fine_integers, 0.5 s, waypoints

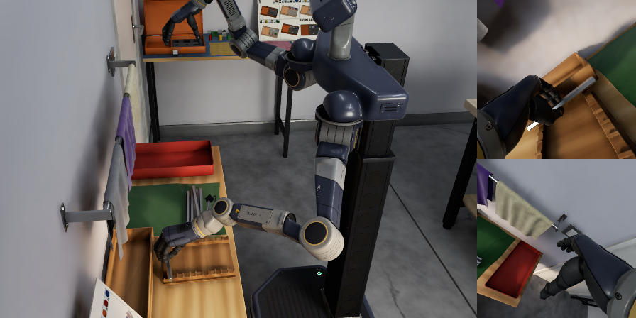R 484 -341 492, 0 0 -100, 100 0 0, 96, tips 15 -12 123, 21 106 124, 4 106 125, -13 107 122, -28 104 102. L 567 237 39, 34 1 -94, -94 -2 -34, 8, tips 16 -36 124, 21 -59 125, 4 -58 125, -13 -56 122, -27 -55 109. Base. Camera 492 1303 1057, -11 -83 -54, -99 12 1
48449,-34093,49212,-22202,-22206,23,9600,1496,-1195,12309,2111,10563,12425,395,10617,12531,-1254,10667,12163,-2815,10435,10223,56701,23664,3939,-20525,20044,-3543,799,1592,-3555,12365,2105,-5891,12542,379,-5818,12507,-1288,-5640,12160,-2722,-5518,10948,0,0,0

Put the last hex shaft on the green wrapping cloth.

48430,-34109,49216,-22210,-22214,20,9600,1493,-1193,12310,2112,10562,12425,393,10616,12531,-1256,10666,12164,-2816,10434,10224,55660,22618,6183,-20664,20730,-2985,0,1687,-5322,11733,2005,-4699,12144,408,-5351,12308,-1221,-5416,12111,-2756,-5601,10946,-16,22,1
